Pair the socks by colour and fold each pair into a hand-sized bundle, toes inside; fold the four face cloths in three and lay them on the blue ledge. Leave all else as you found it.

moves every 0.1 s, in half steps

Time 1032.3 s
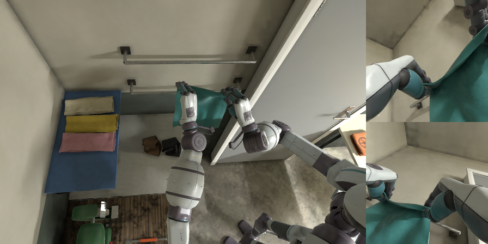C561 R559688394454519587491402517000t520544654i527561654m506559654e663777394 L512687400470519593506598482000t522455654i533438655m506441654e514730234

R457458499493506497500e435460487 L456460514494508499500
R454458504496506499500e441460486 L457458521496508499500
R453462508496506499500e445460485 L456460528496510499500
R453462512496506499500e449458486 L457460534496510499500
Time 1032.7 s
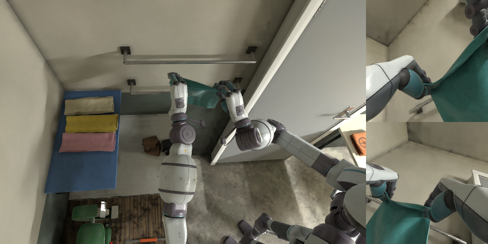C561 R550680395459523588491403521000t520544654i527561654m506559654e650768391 L503678405477522595505597478000t522455654i533438655m506441654e515725238

R454464514496506499500 L457466536496508499500
R458470515496504499500 L461472535496506499500
R464474514498504498500 L466474530498506498500
R473482511 L475480522498504500500
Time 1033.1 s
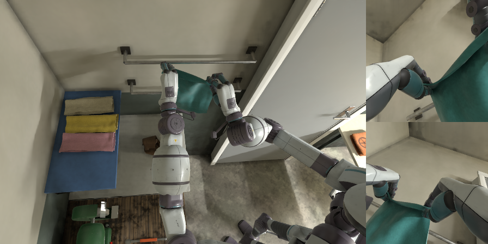C561 R541674398463526589490403524000t520544654i527561654m506559654e641761387 L496672412482525595505597475000t522455654i533438655m506441654e516722246

R481486507500502500500 L483490517498502500500
R490492504 L491492510500502500500
hold
hold
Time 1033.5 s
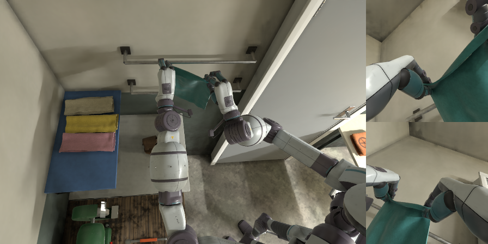C561 R539673399464526590490403524000t520544654i527561654m506559654e639759386 L494671414483526595504597475000t522455654i533438655m506441654e516722249

hold
hold
hold
hold
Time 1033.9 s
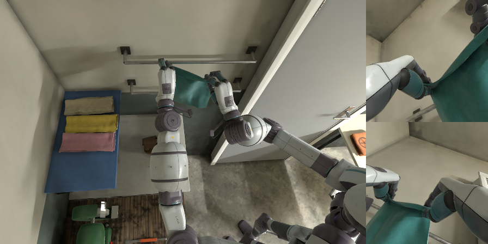C561 R539673399463525590490403524000t520544654i527561654m506559654e639759387 L494671414483526595504597475000t522455654i533438655m506441654e516722249

hold
hold
hold
hold
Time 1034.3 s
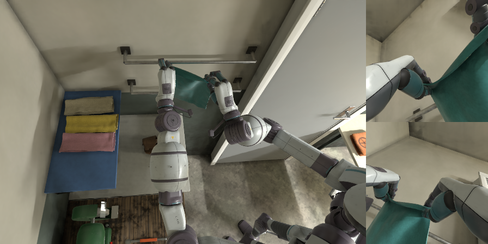C561 R539673399463525590490403524000t520544654i527561654m506559654e639759387 L494671414483526595504597475000t522455654i533438655m506441654e516722249

hold
hold
hold
hold
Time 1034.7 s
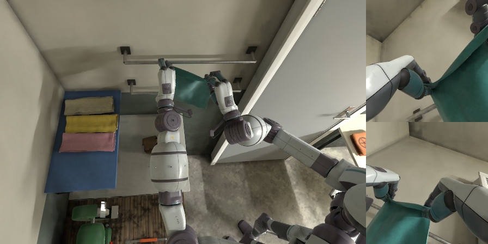C561 R539673399463525590490403524000t520544654i527561654m506559654e639759387 L494671414483526595505597475000t522455654i533438655m506441654e516722249

hold
hold
hold
hold
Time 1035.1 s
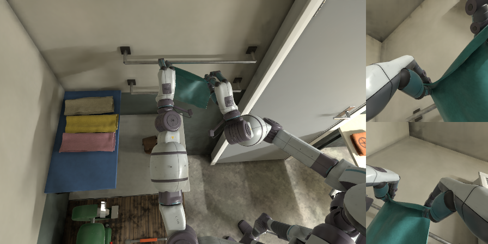C561 R539673399463525590490403524000t520544654i527561654m506559654e639759387 L494671414483526595505597475000t522455654i533438655m506441654e516722249

hold
hold
hold
hold
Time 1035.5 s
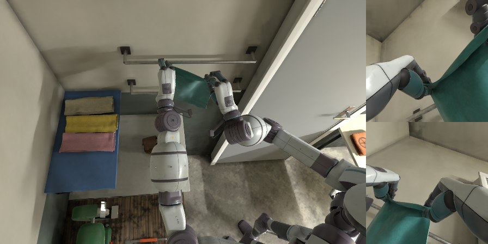C561 R539673399463525590490403524000t520544654i527561654m506559654e639759387 L494671414483526595505597475000t522455654i533438655m506441654e516722249

hold
hold
hold
hold
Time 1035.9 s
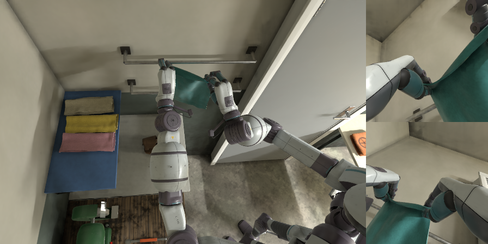C561 R539673399463525590490403524000t520544654i527561654m506559654e639759387 L494671414483526595505597475000t522455654i533438655m506441654e516722249

hold
hold
hold
hold
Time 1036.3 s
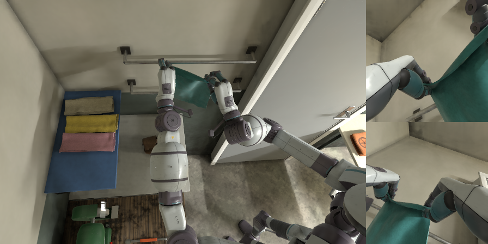C561 R539673399463525590490403524000t520544654i527561654m506559654e639759387 L494671414483526595505597475000t522455654i533438655m506441654e516722249

hold
hold
hold
hold
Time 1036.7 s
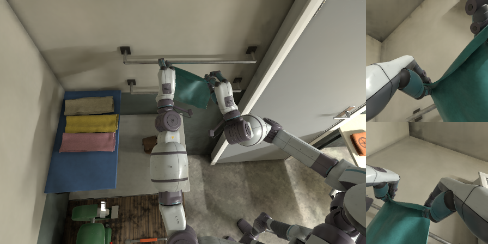C561 R539673399463525590490403524000t520544654i527561654m506559654e639759387 L494671414483526595505597475000t522455654i533438655m506441654e516722249

B501500501
B504498508
B510496520
B518493534
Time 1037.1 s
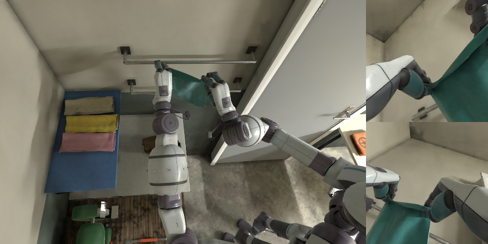C561 R536672397461525589490403523000t520544654i527561654m506559654e635759387 L490671410481526595505597475000t522455654i533438655m506441654e516722247

B526490547
B532488558
B536487566
B539486572
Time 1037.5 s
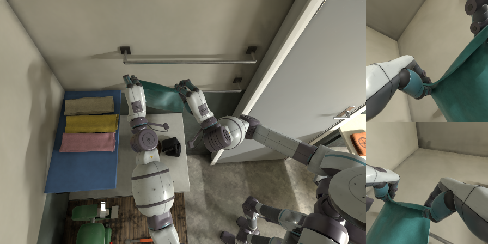C561 R505673382445526580486403521000t520544654i527561654m506559654e609759391 L458671387463526589510597476000t521455654i533438655m506441654e514722233

B542486576
B542486578
B541486576
B539486572
